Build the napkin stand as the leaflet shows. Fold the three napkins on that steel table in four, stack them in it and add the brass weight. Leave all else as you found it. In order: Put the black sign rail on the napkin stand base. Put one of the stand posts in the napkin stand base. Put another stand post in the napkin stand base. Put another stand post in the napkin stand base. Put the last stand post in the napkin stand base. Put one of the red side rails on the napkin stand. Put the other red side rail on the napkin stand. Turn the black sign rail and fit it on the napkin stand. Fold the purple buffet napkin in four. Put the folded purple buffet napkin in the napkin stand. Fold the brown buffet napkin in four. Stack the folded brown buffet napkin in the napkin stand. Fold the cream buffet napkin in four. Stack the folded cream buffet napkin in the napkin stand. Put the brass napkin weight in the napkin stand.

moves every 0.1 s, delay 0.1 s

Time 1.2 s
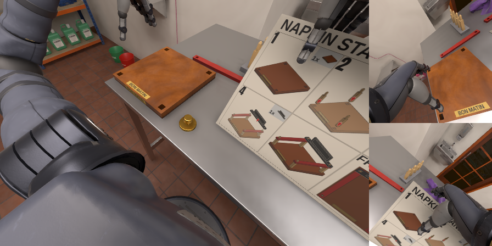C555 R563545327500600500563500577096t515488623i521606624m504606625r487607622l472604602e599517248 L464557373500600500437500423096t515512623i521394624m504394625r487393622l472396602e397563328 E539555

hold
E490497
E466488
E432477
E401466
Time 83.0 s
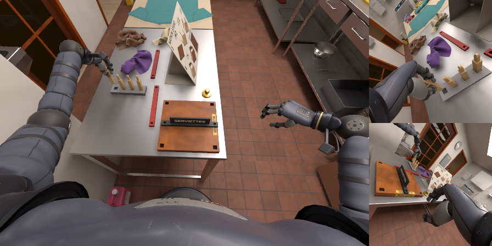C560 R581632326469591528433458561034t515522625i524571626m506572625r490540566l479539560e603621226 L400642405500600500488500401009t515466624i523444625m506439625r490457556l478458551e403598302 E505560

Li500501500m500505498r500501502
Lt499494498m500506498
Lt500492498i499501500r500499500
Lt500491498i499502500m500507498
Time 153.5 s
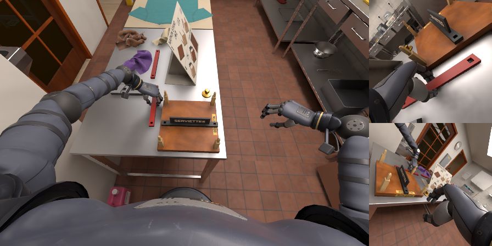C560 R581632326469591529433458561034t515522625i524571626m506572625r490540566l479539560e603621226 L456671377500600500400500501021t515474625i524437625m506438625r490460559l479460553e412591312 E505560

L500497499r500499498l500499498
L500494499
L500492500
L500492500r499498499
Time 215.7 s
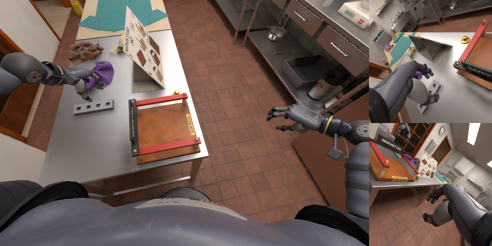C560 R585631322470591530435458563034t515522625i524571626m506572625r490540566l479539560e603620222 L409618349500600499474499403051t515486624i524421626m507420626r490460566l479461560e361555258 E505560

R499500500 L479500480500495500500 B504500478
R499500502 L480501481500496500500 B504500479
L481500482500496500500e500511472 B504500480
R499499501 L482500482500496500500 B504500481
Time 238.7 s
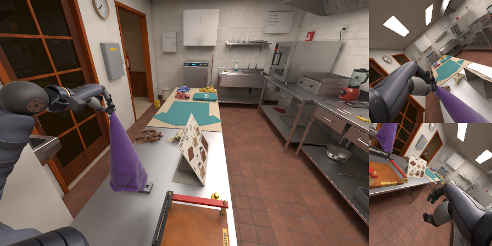C528 R616613268487591541473458586034t515522625i524571626m506572625r490540566l479539560e597622172 L434555376519582555474558423000t514460625i524451625m506450626r490457556l478458551e381591295 E535528

hold
L500500500
hold
hold
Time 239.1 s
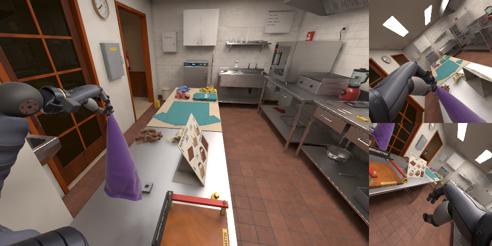C528 R616613268487591540473458586034t515522625i524571626m506572625r490540566l479539560e597622172 L433556373519582554473557423000t514460625i524451625m506450626r490457556l478458551e381593294 E535528

hold
hold
hold
hold
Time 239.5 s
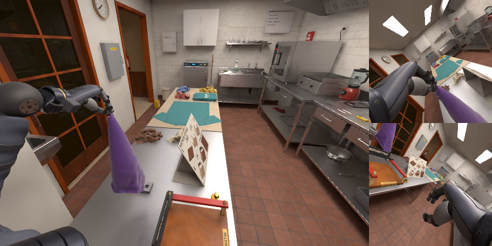C528 R616613268487591541473458586034t515522625i524571626m506572625r490540566l479539560e597622172 L433556373519582554473557423000t514460625i524451625m506450626r490457556l478458551e382593294 E535528

L502499501 B500500501
R500500501 L502499501500501500500 B500500502
R499500502 L502500501 B500500504
R499500503500499500500 B500500506
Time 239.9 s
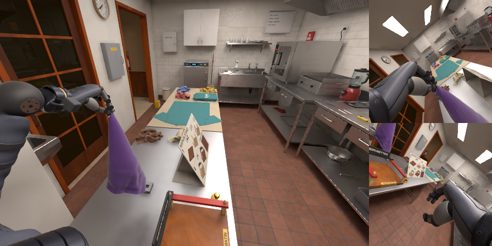C528 R616613269487591541473458586034t515522625i524571626m506572625r490540566l479539560e597622172 L434555374520582554472557423000t514460625i524451625m506450626r490457556l478458551e381592295 E535528

R498500503 L503500501 B500500507
R499500503 L505500502500501500500 B500500508
R499500502 L507500502 B500500509
R499500502500499500500 L508500503500502500500 B500500511
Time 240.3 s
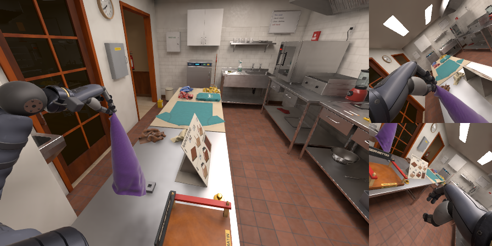C528 R616613270487591540472458586034t515522625i524571626m506572625r490540566l479539560e598622173 L435556374520582553472557423000t514460625i524451625m506450626r490457556l478458551e381592295 E535528

R499500503 L509500503 B500500512
R499500503 L510500504500502500500 B500500513
R499500502 L512500504500502500500 B500500514
R499499501 L514499504500503500500 B500500515
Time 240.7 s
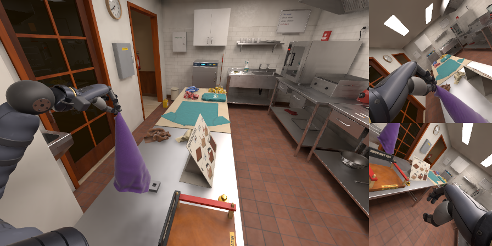C528 R615613271487591540471458586034t515522625i524571626m506572625r490540566l479539560e598622174 L440556376522582553469557424000t514460625i524451625m506450626r490457556l478458551e382590297 E535528

R499499502500499500500 L515499504501503500500 B500500516
L515500505500503500500 B500500517
R500501502 L517500505500503500500 B500500518
R499501502 L518500505500503500500 B500500519
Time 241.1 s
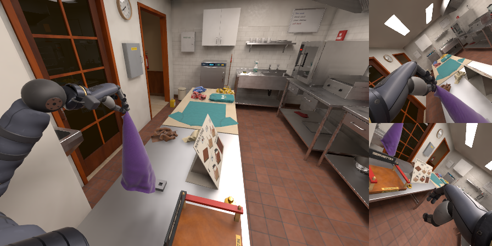C528 R615613272486591540471458586034t515522625i524571626m506572625r490540566l479539560e599622174 L447556378524582552466557425000t514460625i524451625m506450626r490457556l478458551e382586300 E535528

R499500502 L519500505500504500500e503493511 B500500520
R499499502500499500500 L520500505500504500500 B500500520
L521499506501504499500 B500500521
R500500501 L522500505500504499500 B500500522
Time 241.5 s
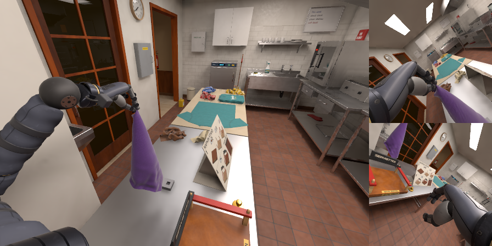C528 R614613273486591540470458585034t515522625i524571626m506572625r490540566l479539560e599622175 L455555380526582551462557427000t514460625i524451625m506450626r490457556l478458551e383582304 E535528

R499500501 L523500504500504500500 B500500523
R499500501 L523499504500504500500 B500500523
R500500501 L524500504500504500500 B500500523
R500500501 L525500504500505500500 B500500524
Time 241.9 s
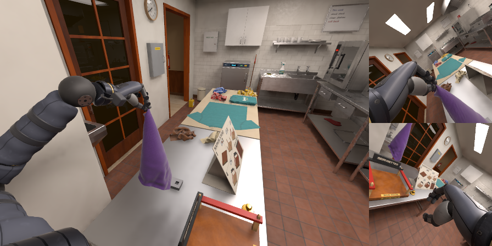C528 R614613273486591540470458585034t515522625i524571626m506572625r490540566l479539560e600622175 L465555382530582549458557430000t514460625i524451625m506450626r490457556l478458551e384577309 E535528

R500500501 L526500504501505500500 B500500525
R499500501500499500500 L526500503500505499500 B500500525
L527500503500505500500 B500500524
L527500502500505500500 B500500524
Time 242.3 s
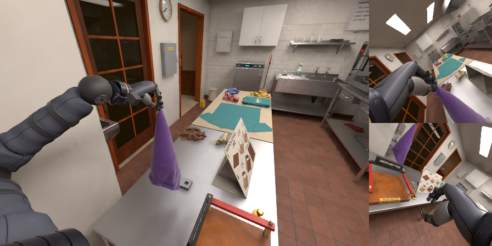C528 R614613274485591540469458585034t515522625i524571626m506572625r490540566l479539560e600622175 L477555383533582546453557433000t514460625i524451625m506450626r490457556l478458551e387570314 E535528

L528499502500505500500 B500500525
R500500500 L527499501500505499500 B500500525
L527500501501505500500 B500500525
L527500500500504500500 B500500525
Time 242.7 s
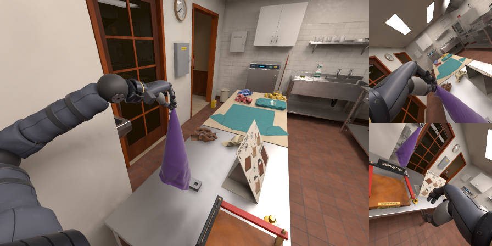C528 R614613274485591540469458585034t515522625i524571626m506572625r490540566l479539560e600622175 L489555384537582544448557437000t514460625i524451625m506450626r490457556l478458551e391563320 E535528

L527500500500505500500 B500500524
L527500499500505500500 B500500524
R501500499 L527500498500505499500e512483510 B500500524
L527499498500505499500 B500500523
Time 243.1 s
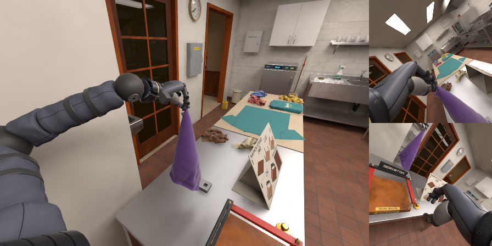C528 R614613274486591540469458585034t515522625i524571626m506572625r490540566l479539560e600622175 L501556383540582541443557441000t514460625i524451625m506450626r490457556l478458551e396557325 E535528

R500500499 L526499498501505500500 B500500522
R500500499500501500500 L526501497500504500500 B500500522
R500500499 L525500497500504500500 B500500522
R500500499 L523499497500504500500 B500500521
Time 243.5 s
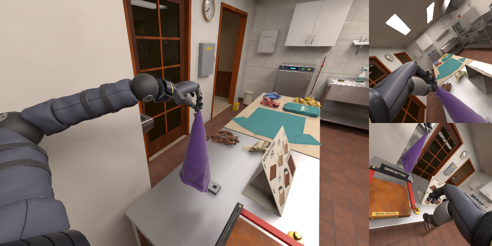C528 R614613273486591540470458585034t515522625i524571626m506572625r490540566l479539560e600622176 L511556382542582539440557444000t514460625i524451625m506450626r490457556l478458551e401550329 E535528

R501500498 L523499496500505500500 B500500520
L523500496500504500500 B500500519
R501500498 L522500496500504499500 B500500518
R501500498 L521500495500504499500 B500500517
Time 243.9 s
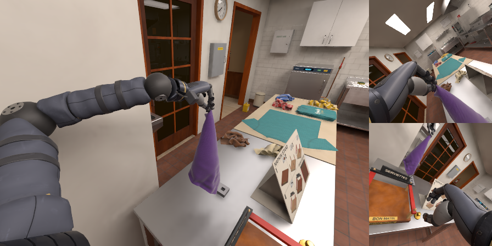C528 R614613273486591540470458585034t515522625i524571626m506572625r490540566l479539560e599622175 L523556380545582535436557449000t514460625i524451625m506450626r490457556l478458551e409546333 E535528

R501499498500501500500 L520499495500504500500 B500500516
R501499498 L519499496500503500500e513489505 B500500515
R500500498 L517500496500503500500 B500500514
R500500498 L516500495501503500500 B500500513
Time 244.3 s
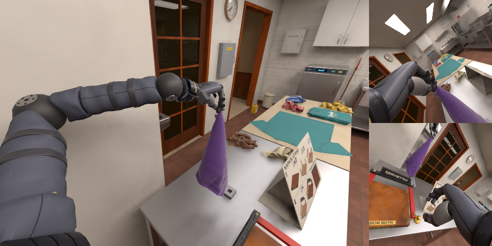C528 R615613272486591540471458586034t515522625i524571626m506572625r490540566l479539560e599622174 L532556378547582533433557452000t514460625i524451625m506450626r490457556l478458551e414542336 E535528

R501500498 L515500496500503500500 B500500512
R501500497500501500500 L514500496500503500500 B500500511
R501500497 L513500496 B500500509
R501500497 L511499496500502500500 B500500508
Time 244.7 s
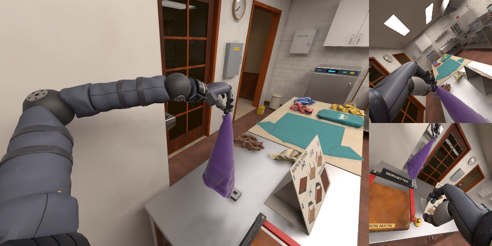C528 R615613271486591540471458586034t515522625i524571626m506572625r490540566l479539560e599622174 L537556377548582531431557455000t514460625i524451625m506450626r490457556l478458551e419540337 E535528

R501500497 L510499497500502500500 B500500507
R501500497500501500500 L509500497500502500500 B500500506
R501500498 L507500498 B500500504
R501500498 L506500498500501500500 B500500503
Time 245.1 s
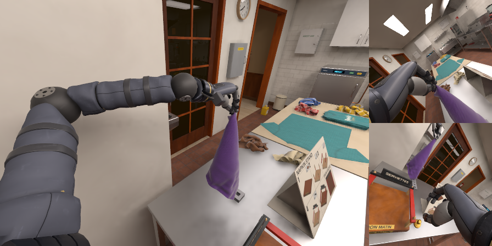C528 R616613270487591540472458586034t515522625i524571626m506572625r490540566l479539560e598622173 L542556375549582530430557457000t514460625i524451625m506450626r490457556l478458551e422539339 E535528

R501500497 L505500498
R501500497500501500500 L504500498500501499500
R501500497 L503499499
hold
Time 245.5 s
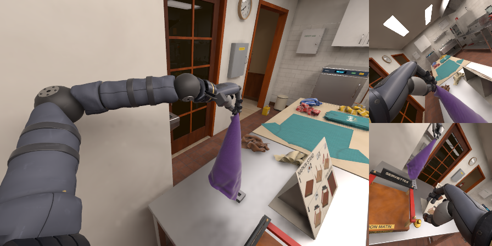C528 R616613269487591540473458587034t515522625i524571626m506572625r490540566l479539560e598622173 L544556374550582529430557458000t514460625i524451625m506450626r490457556l478458551e424538340 E535528

hold
hold
hold
hold
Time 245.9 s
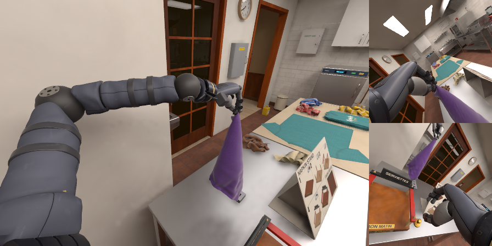C528 R616613268487591540473458587034t515522625i524571626m506572625r490540566l479539560e598622172 L545556374550582529430558458000t514460625i524451625m506450626r490457556l478458551e424538340 E535528

hold
hold
hold
E497503
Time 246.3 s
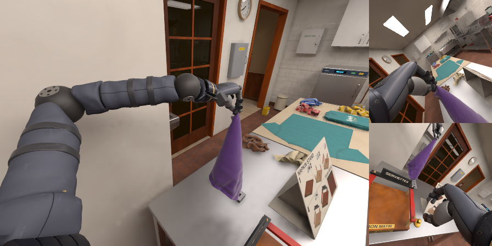C528 R616613268487591540473458587034t515522625i524571626m506572625r490540566l479539560e598622172 L545556374550582529430558458000t514460625i524451625m506450626r490457556l478458551e424538340 E535528

E479518
E452540
E428559
E423562
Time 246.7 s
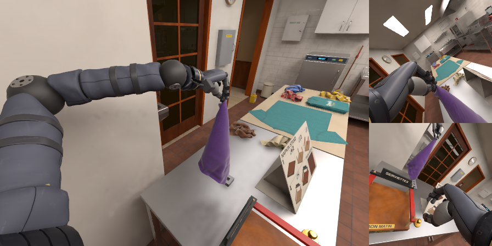C534 R611612282483591539463458583034t515522625i524571626m506572625r490540566l479539560e604620184 L528554379546582534435558450000t514460625i524451625m506450626r490457556l478458551e412536331 E528533

E441547
hold
hold
hold
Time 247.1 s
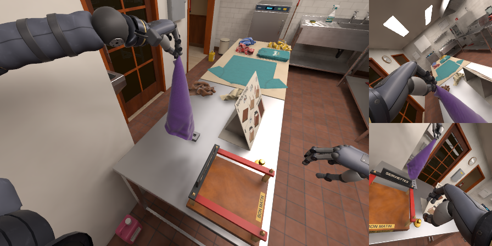C545 R595608309474591533444458572034t515522625i524571626m506572625r490540566l479539560e612617212 L491550383536582544449558436000t514460625i524451625m506450626r490457556l478458551e391533308 E515545

hold
hold
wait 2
R492500501501501500500t500499500i500501500m500501500 L498500500499497500500
R482500503502502501500t500490500i500510500m500510500 L495499500498493500500
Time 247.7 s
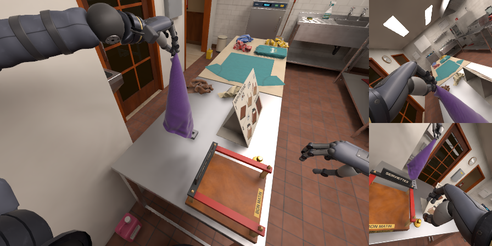C545 R595608309474591533444458571034t515522625i524571626m506572625r490540566l479539560e612617213 L490550383536582545450558436000t514460625i524451625m506450626r490457556l478458551e390533307 E514545

R471499505502504501500t500488500i500512500m500512500 L491499499498488500500
R464499506503505501500 L488499500497485500500
R461500507504505502500 L487498500496484500500
R461500507504505502500 L488498500496484500500
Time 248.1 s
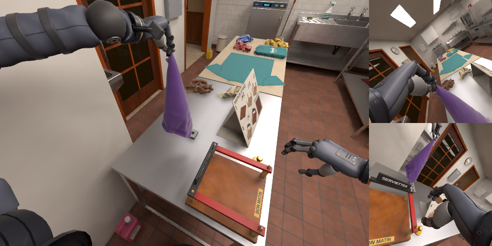C545 R581608312475589538449454573057t515511625i524583626m506583625r490540566l479539560e608620213 L485550383527584547463554425000t514460625i524451625m506450626r490457556l478458551e390532307 E514545

R461500507503505502500e482515507 L489498500497484500500
R460500507504505502500e479517509 L489499501497484500500
R460499507504505502500e477517510 L488499501496484500500
R460499507504505502500e474517512 L487499501496484500500
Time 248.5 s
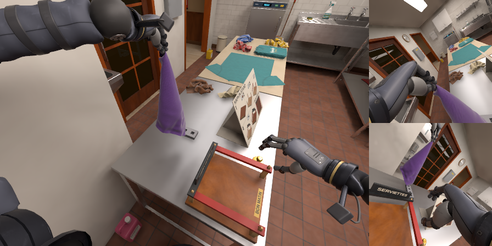C545 R564608316475586545456449574058t515510625i524583626m506584625r490540566l479539560e601626216 L480549383516586548483550415000t514460625i524451625m506450625r490457556l478458551e393529308 E514545

R461499507504505502500e470518513 L488498500497484500500
R461500507504505501500e466518513 L488499500496483500500
R461500507503505501500 L488499501496483500500
R461500507503505502500 L488499501496484501500e513488503
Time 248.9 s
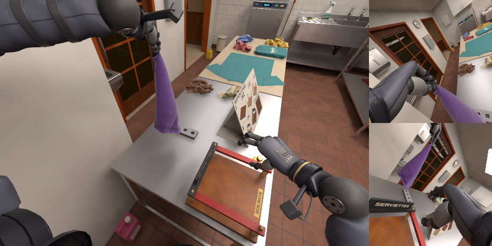C545 R547607319477583551463444574058t515510625i524583626m506584625r490540566l479539560e588634222 L474549383505589546505545411000t515460625i525451625m506450625r490457556l478458551e397525309 E514545

R461500507504505502500 L488499501496484501500e513488502
R461499507504505501500e462510507 L488498501497484500500e513490503
R461499507504506501500e473505507 L488498501497484500500
R461500507504506502500e481503508 L488499501496484500500
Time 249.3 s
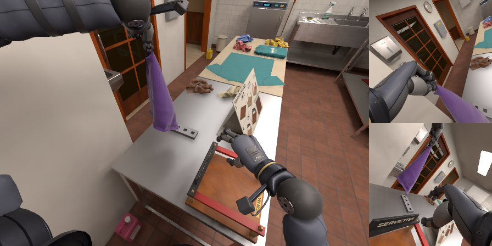C545 R530607323479579557470439573058t515510625i524583626m506584625r490540566l479539560e571640226 L468548384494591541526541413000t515460625i525450626m506450625r490457556l478458551e402521310 E514545

R461500507504505502500e482502510 L489499502496484500500
R461500507503505502500e481501511 L488499502496484500500
R461500507503505502500e481500512 L488499501496484500500
R461500507504505501500e482500514 L487499501497484500500
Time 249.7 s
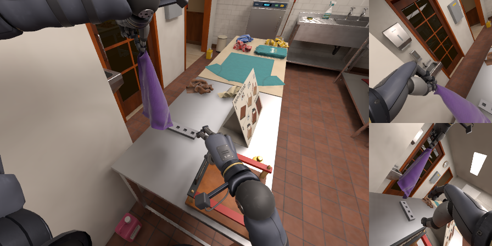C545 R512607326482576563478435572058t515510625i524583626m506584625r490540566l479539560e562641230 L462548384486593533547536419000t515460625i525450626m506450625r490457556l478458551e408518312 E514545

R461499508504505501500e482499516 L487499502497484500500
R462500507504505502500e477499512 L488499502496484500500
R469500505503504502500e481498510 L491499501497487500500
R478500503502503501500e490498511 L493499500498491500500
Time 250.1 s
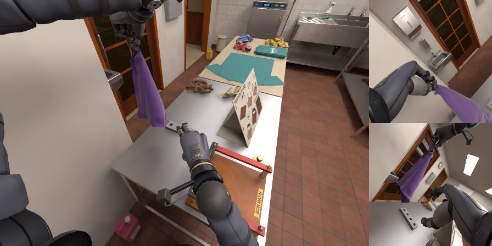C545 R496607330485572568484430570058t515510625i524583626m506584625r490540566l479539560e553641236 L457548385479595524565532431000t516460625i525450626m506450625r490457556l478458551e414516314 E514545

R489499502 L497499500499495500500
hold
L501500500500500501500
hold
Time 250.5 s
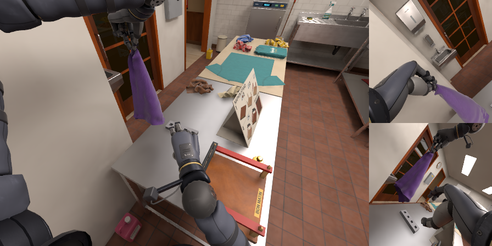C545 R492606331486571569486429569058t515510625i524583626m506584625r490540566l479539560e550640240 L456547385478595521569531435000t516460625i525450626m506451625r490457556l478458551e416516315 E514545

hold
hold
hold
hold
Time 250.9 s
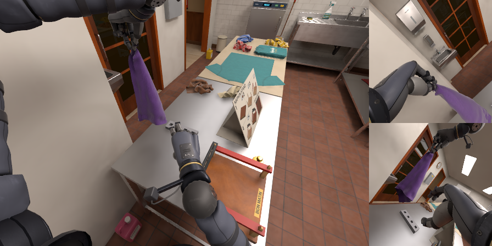C545 R492606331486571569486429569058t515510625i524583626m506584625r490540566l479539560e550640239 L456547385477595521569531435000t516460625i525450626m506451625r490457556l478458551e416516315 E514545

L499499499
hold
hold
hold
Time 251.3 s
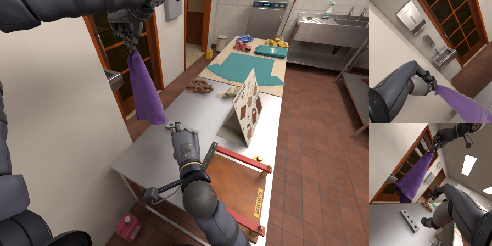C545 R492606331486571569486429569058t515510625i524583626m506584625r490540566l479539560e550640240 L455547385477595521569531435000t516460625i525450626m506451625r490457556l478458551e416516315 E514545

L500500500
hold
hold
hold
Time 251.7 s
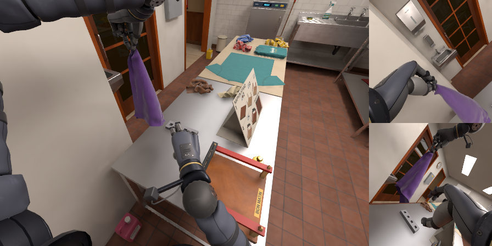C545 R492606331486571569486429569058t515510625i524583626m506584625r490540566l479539560e550640239 L455547385477595521569531435000t516460625i525450626m506451625r490457556l478458551e416516315 E514545

hold
hold
hold
hold
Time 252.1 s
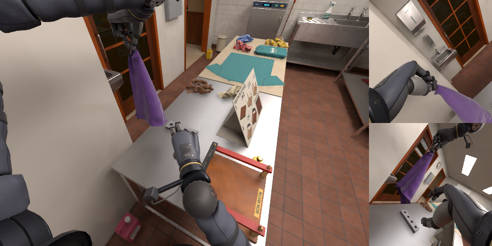C545 R492606331486571569486429569058t515510625i524583626m506584625r490540566l479539560e550640239 L455547385477595521569531435000t516460625i525450626m506451625r490457556l478458551e416516315 E514545

hold
hold
hold
hold
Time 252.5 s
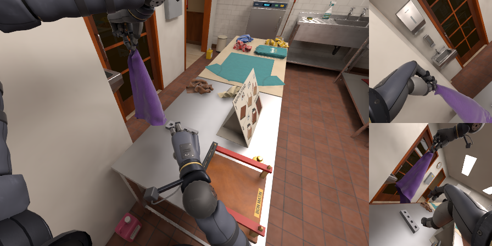C545 R492606331486571569486429569058t515510625i524583626m506584625r490540566l479539560e550640239 L455547385477595521569531435000t516460625i525450626m506451625r490457556l478458551e416516315 E514545

hold
hold
hold
hold
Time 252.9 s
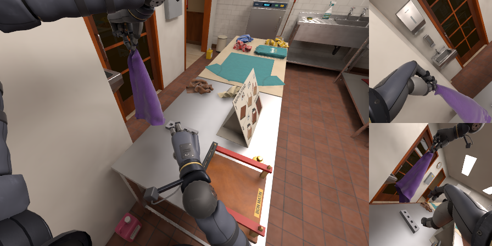C545 R492606331486571569486429569058t515510625i524583626m506584625r490540566l479539560e550640239 L455547385477595521569531435000t516460625i525450626m506451625r490457556l478458551e416516315 E514545

hold
hold
hold
hold
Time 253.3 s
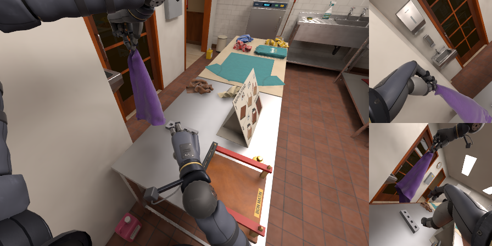C545 R492606331486571569486429569058t515510625i524583626m506584625r490540566l479539560e550640239 L455547385477595521569531435000t516460625i525450626m506451625r490457556l478458551e416516315 E514545

hold
hold
hold
Re510498509
Re524494523
